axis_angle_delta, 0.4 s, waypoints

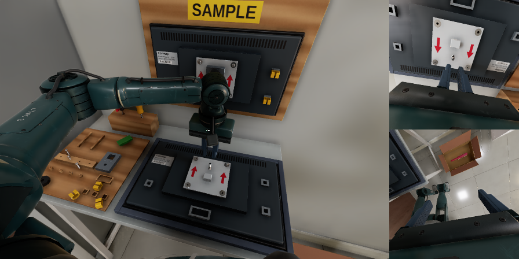R 305 -325 317, 0 0 -100, 0 -100 0, 110. L 459 142 120, 0 -1 -100, -11 99 -1, 17. Base. Head 24 41. Camera 106 34 531, 69 31 -66, 41 -91 0

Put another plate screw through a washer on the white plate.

right position: 0.0 0.0 0.0
left position: -5.3 14.0 0.8; rotation: 0.21 0.98 0.07 0.3
